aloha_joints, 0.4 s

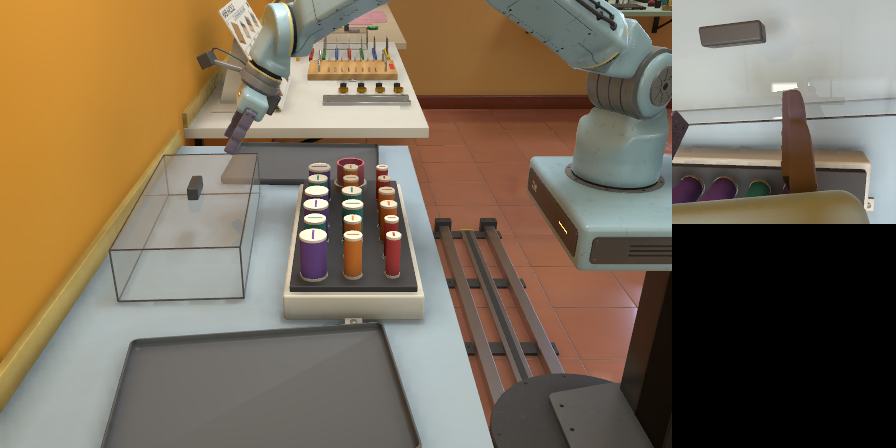R joints -32 55 -53 88 67 49 106, 736 39 176, 52 8 -85, 16 -99 0, 72. Torso joints 523. Base. Camera 546 1113 514, 1 -90 -43, -100 -1 0
[-0.567, 0.963, -0.933, 1.530, 1.165, 0.852, 1.844, 1.00, 0.523, 0.000, 0.000, 0.000]

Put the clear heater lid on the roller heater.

[-0.538, 1.154, -0.999, 1.225, 1.011, 0.965, 2.197, 1.00, 0.523, 0.000, 0.000, 0.000]
